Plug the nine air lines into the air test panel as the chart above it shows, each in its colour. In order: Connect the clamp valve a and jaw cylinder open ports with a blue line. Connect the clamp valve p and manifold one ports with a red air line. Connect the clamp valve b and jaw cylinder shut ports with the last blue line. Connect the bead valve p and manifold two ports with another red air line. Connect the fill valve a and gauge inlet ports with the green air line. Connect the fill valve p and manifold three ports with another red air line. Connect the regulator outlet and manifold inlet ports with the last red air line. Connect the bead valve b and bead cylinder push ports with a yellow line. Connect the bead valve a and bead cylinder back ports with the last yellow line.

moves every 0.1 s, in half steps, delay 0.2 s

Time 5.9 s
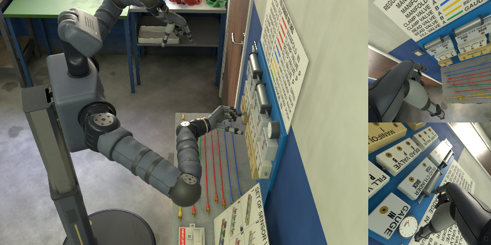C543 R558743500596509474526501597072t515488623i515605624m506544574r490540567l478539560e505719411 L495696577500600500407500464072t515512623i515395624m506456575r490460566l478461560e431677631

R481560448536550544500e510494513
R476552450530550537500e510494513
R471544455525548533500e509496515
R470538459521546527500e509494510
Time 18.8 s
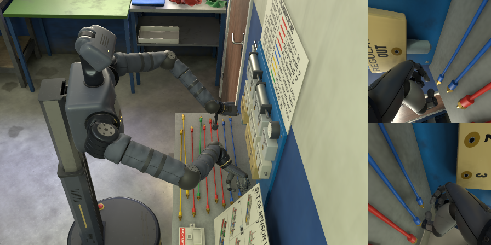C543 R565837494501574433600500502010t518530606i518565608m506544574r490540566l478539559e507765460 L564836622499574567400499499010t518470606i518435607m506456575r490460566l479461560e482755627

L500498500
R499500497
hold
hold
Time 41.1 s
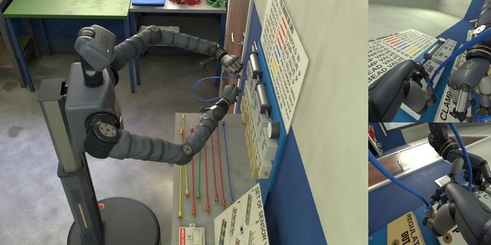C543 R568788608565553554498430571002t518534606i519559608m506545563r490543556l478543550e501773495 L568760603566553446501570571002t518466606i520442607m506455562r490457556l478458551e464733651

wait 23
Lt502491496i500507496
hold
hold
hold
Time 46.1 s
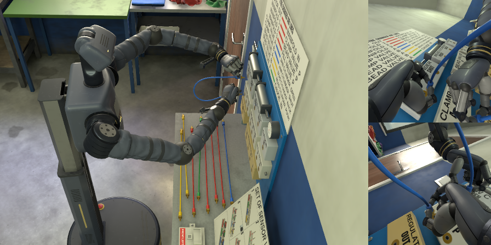C543 R568788608565553554498430571002t518534606i519559608m506545563r490543556l478543550e501774495 L568760603566553447501570571002t519466606i518442607m506455562r490457556l478458551e464733651

R505500498 L506494502498494495500
L504496500499496497500
hold
hold
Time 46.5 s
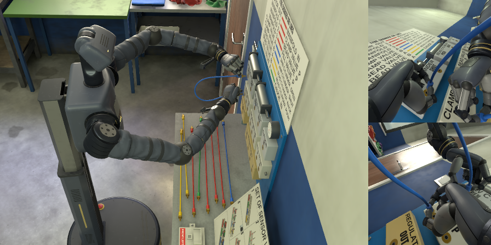C543 R570788608565553554498430571002t518534606i519559608m506545563r490543556l478543550e500775496 L570758604570549449501571570002t518466606i518442607m506455562r490457556l478458551e463734652

hold
hold
hold
L498498499
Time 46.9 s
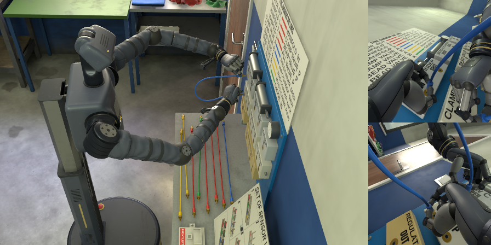C543 R570788608565553554498430571002t518534606i519559608m506545563r490543556l478543550e500775496 L570758604570549449501571570002t518465605i518442607m506455562r490457556l478458551e463734652

hold
hold
hold
hold
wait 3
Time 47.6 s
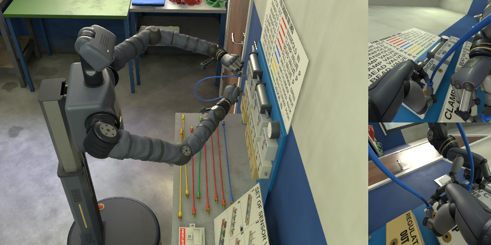C543 R570788608565553554498430571002t518534606i519559608m506545563r490543556l478543550e500775496 L570758604570549449501571570002t518465605i518442607m506455562r490457556l478458551e463734652

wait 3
L499500497
Lt500493497
hold
hold
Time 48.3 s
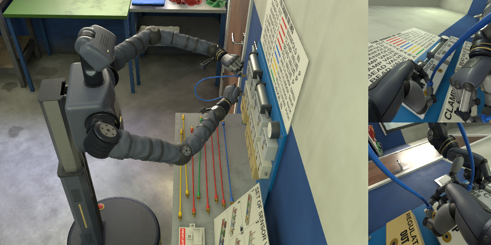C543 R570788608565553554498430571002t518534606i519559608m506545563r490543556l478543550e500775496 L570758604570549449501571570002t518465605i518442607m506455562r490457556l478458551e463734652

hold
hold
R503498499502500501500 L504500500501500498500
R506500501 L507500499
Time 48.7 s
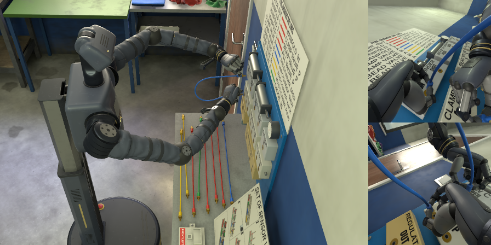C543 R570788608565553554498430571002t518534606i519559608m506545563r490543556l478543550e500775496 L570758604570549449501571570002t518465605i518442607m506455562r490457556l478458551e463734652

R509502499t501510496i502489493l501499501 L510500498
R509500499t501512495i502487492 L509500499
R509498499t500509496i501490494 L508500501
R509498499e499498508 L507498499
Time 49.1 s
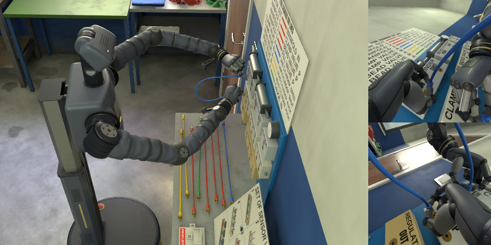C543 R571788608565553555498429571002t518534606i520558608m506545563r490543556l478542551e496779499 L572759604571549449502571571002t517465605i518442607m506455562r490457556l478458551e465734651

R507498499 L507498499
R511500496501502498500t501511495i502489493 L509500499t501493498i502508496
R511498494501508494500t501512494i503488492 L509502499502496496500t501492497i502509495
R511500494499512491500t501513494 L509502499501494494500t501490496i502511493
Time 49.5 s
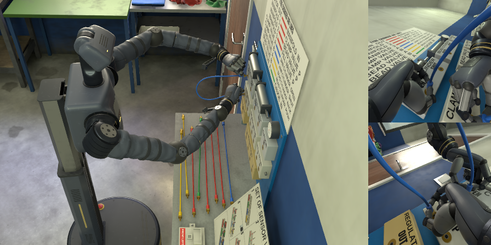C543 R572788608565552555497429570002t518534607i518558607m506545563r490543556l478542551e495779501 L572758604571549449502571571002t518465605i518442607m506455562r490457556l478458551e466735650

R509500493498514488500t500514493i502487492 L509504499499492493500t501488495i502513492
R506500496501514487500t501516492i498487492 L508504501499492493500t501486493i503515491
R506498496500512489500i497486491e471528518 L508504501501492494500t500484492i503516490
R508502497501510492500 L507502503500494496500t501482491i504518488
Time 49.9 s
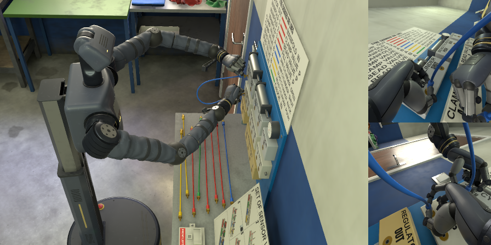C543 R573787607574546549498429570002t517534606i523558607m506545563r490543556l478542551e494781501 L573758604575545453502571571001t519465605i519442607m506455562r490457556l478458551e464736651

R511502496500506496500 L508502501499496497500
Lt500483490
Rt500514492i502487492
L507502503
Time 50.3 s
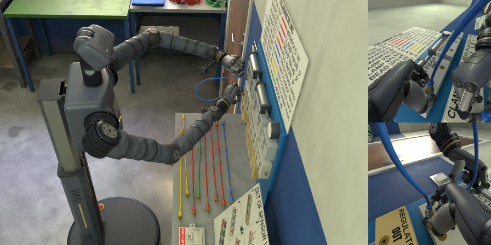C543 R573787607578543546498429570002t519534607i518558607m506545563r490543556l478542551e490784504 L573758604578543454502571571001t520465605i518442607m506455562r490457556l478458551e463737652

Ri501487492
Rt501514493
hold
Rt503514493
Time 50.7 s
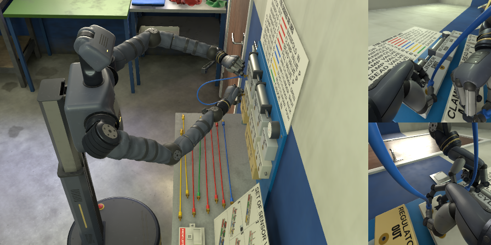C543 R573787607578543546498429570002t517534607i521558608m506545563r490543556l478542551e490784504 L573758604578543454502571571001t520465605i518442607m506455562r490457556l478458551e463737652

R504502500
Rt502514493i502488493
Ri502489493
Rt501513493
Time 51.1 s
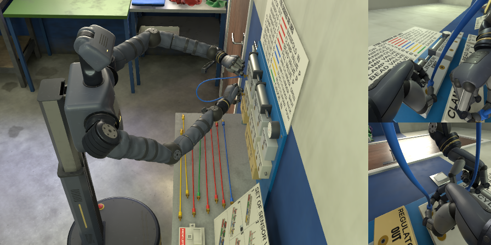C543 R573787607578543546498429570003t518534607i519558607m506545563r490543556l478542551e490784504 L573758604578543454502571571001t519465606i518442607m506455562r490457556l478458551e463737652

Rt501514492
Ri502489494
hold
hold
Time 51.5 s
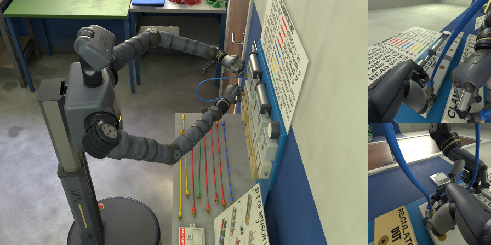C543 R573787607578543546498429570003t518534607i518558607m506545563r490543556l478542551e490784504 L573758604578543454502571571002t519465606i518442607m506455562r490457556l478458551e463737652

hold
R505502498 L512500503
L515500505
R509502499 L517500505
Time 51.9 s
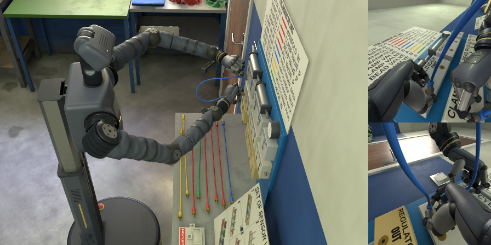C543 R573787607578543546498429570003t518534607i518558607m506545563r490543556l478542551e490784504 L573758604578543454502571571002t520465606i518442607m506455562r490457556l478458551e463737652

R511504500t501513493i502490495 L518502503
R512504498t501511494i502491495 L518504499
R511504496t500513493i502490494 Lt499483491i504519486
Rt500514492i502489494
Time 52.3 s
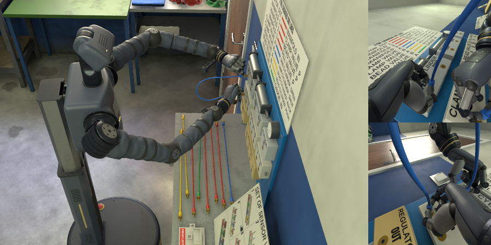C543 R573787607578543546498429570003t519534607i518558607m506545563r490543556l478542551e489784505 L574758605578543454502571571001t519464605i518442608m506455562r490457556l478458551e464737651

Rt500515491i502488493 L513504499
Rt501516491i503487493 Lt499484493
hold
hold
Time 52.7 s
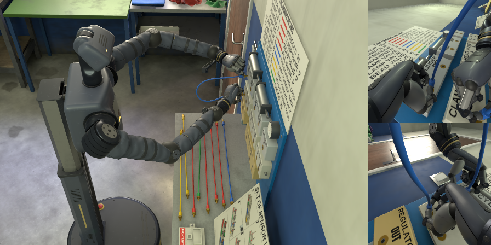C543 R573787607578543546498429570003t519534607i518558607m506545563r490543556l478542551e489784505 L574758605578543454502571571001t518464604i519441608m506455562r490457556l478458551e464737651

hold
R509504499 L512504503
hold
L506504502
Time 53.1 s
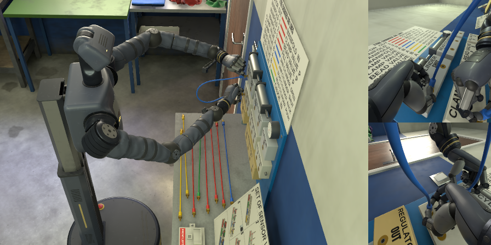C543 R574787607578543546498429570003t519534607i518558607m506545563r490543556l478542551e489784505 L574758605578543454502571571001t518464604i519441608m506455562r490457556l478458551e464737651

L495504502
L482504501t501485493
L477502499t501488493i503514489r500500499l500500499
L480498500t501490494i501507496m500499499
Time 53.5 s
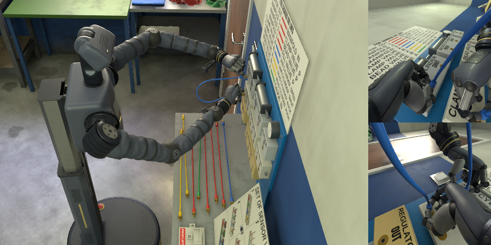C543 R574787607577543546498429570002t519534607i519558607m506545563r490543556l478542551e489784506 L573758605578543455502571571001t516466608i519445606m506455562r490457556l478458551e462737653

Lt503490495i500504501m500499500
Lt501501501i498495506m500501506r500502504l501502504
Lt501497501i499499505m500502513r500503511l501503510
Lt501496501l501503509
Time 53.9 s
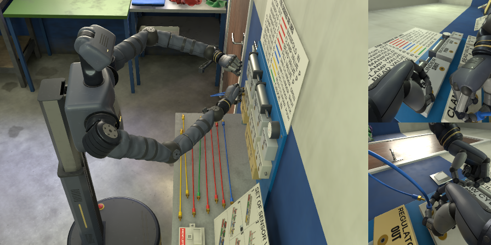C543 R574787607578543546498429570002t519534607i518558608m506545563r490543556l478542551e489784506 L570758605578543455502571571000t517461606i520449605m506455563r490457556l478458551e459737654

Rt500514492 Li500502501
R500500500 Lt501494497i501506497m500500501r500500501l500500501
Lt501493495i502508495m500500497r500500497l501500497
Rt500512493i502489494 Lt501498498i501504498
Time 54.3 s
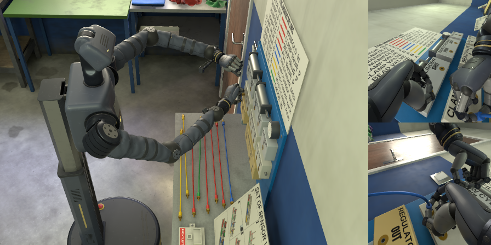C543 R574787607578543546498429570002t519534607i518558608m506545563r490543556l478542551e489784506 L570758605578543455502571571000t517459607i519447608m506457574r490460566l479461559e459737654

Rt500508495i502492496 Lt500498499m500500497r500500497
Rt499506496i501494497 Lt500498499i499502499m500500497r500500497l500500498
Lm500500497l500499498
Lt500498498r500499498
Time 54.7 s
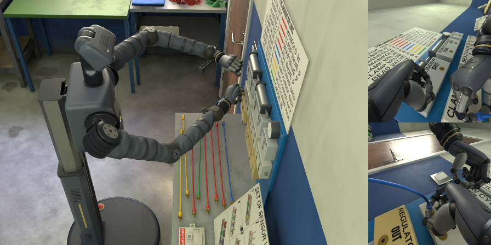C543 R574787607578543546498429570002t519534607i519558608m506545563r490543556l478542551e489784506 L570758605578543455502571571000t517459607i520448608m507457570r490460562l479461556e459737654

Rt500507497
Li500502499
hold
Lt501498499i501501499
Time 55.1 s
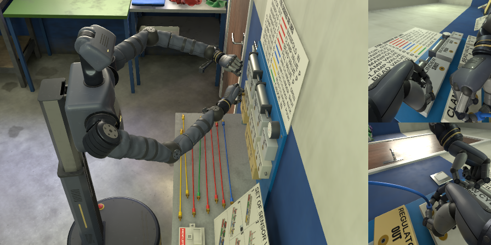C543 R574787607578543546498429570003t518534607i518558608m506545563r490543556l478542551e489784506 L570758605578543455502571571000t517460606i519448608m507457568r490459560l479460555e459737654

hold
hold
hold
hold
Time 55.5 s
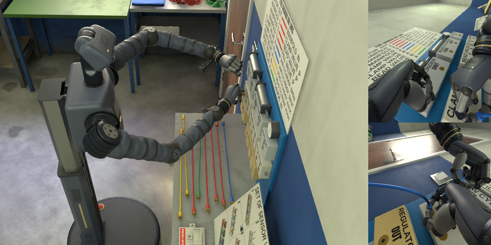C543 R574787607578543546498429570003t518534607i518558608m506545563r490543556l478542551e489784506 L570758605578543455502571571000t518460606i520448608m507457568r490459560l479460555e459737654

hold
hold
hold
hold
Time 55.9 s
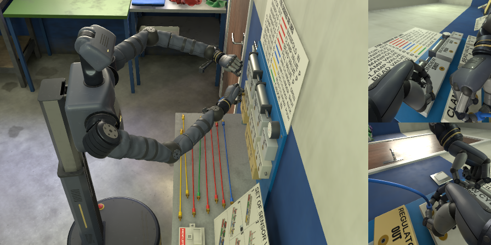C543 R574787607578543546498429570003t518534607i518558608m506545563r490543556l478542551e489784506 L570758605578543455502571571000t518460606i520448608m507457568r490459560l479460555e459737654

hold
hold
hold
hold
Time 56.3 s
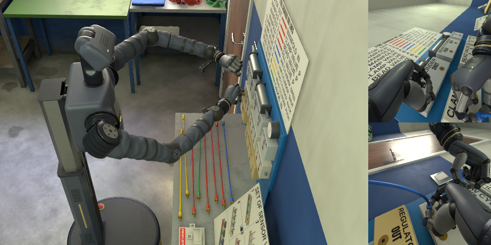C543 R574787607578543546498429570003t518534607i518558608m506545563r490543556l478542551e489784506 L570758605578543455502571571000t518460606i520448608m507457568r490459560l479460555e459737654

Rt501509496i501492496
Rt501508497i501493497
hold
Rt501507497
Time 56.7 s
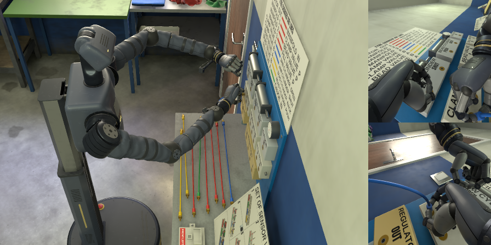C543 R574787607578543546498429570003t518534607i518558608m506545563r490543556l478542551e489784506 L570758605578543455502571571000t518460606i520448608m507457568r490459560l479460555e459737654

hold
hold
hold
hold
